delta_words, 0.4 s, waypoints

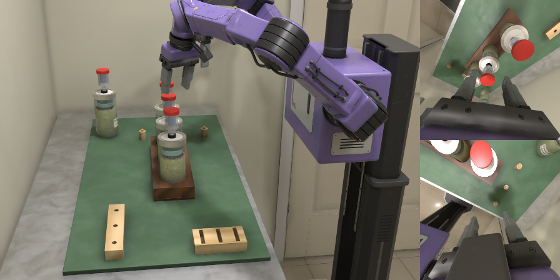R -38 441 1609, 0 100 0, -73 0 68, 56. L -90 446 1376, -16 97 21, -80 0 -61, 56. Base. Camera 735, 0 40 92, 100 -1 0

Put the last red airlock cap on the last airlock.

R right 0 tipaway 0 L right 62 up 6 near 89 tipnear 8 tipright 6 B500500500
